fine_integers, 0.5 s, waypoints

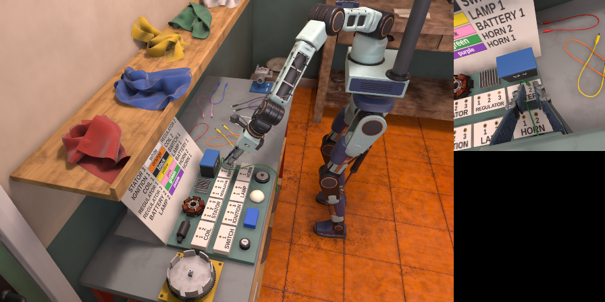R 496 539 865, 52 0 -85, 0 -100 -1, 22. Base. Camera 243 1424 1721, 21 -72 -66, -97 -25 -3
49642,53875,86544,-30186,64,-8493,2169,0,0,0

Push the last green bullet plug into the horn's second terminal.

46020,54605,92413,-30214,50,-8261,2176,-1,13,0
